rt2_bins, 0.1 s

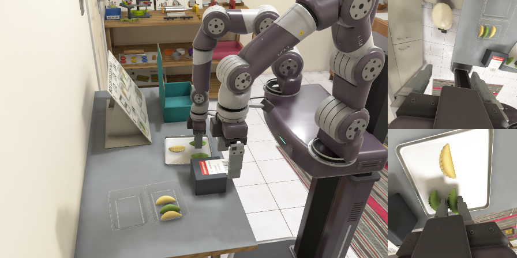R 352 -250 42, 1 0 -100, -10 -99 0, 26. L 376 248 354, 0 0 -100, 0 -100 0, 94. Base. Camera 579 893 888, -15 -82 -56, -99 17 1

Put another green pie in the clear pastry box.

0 136 133 133 128 131 150 186 128 128 128 128 128 128 0 128 128 128
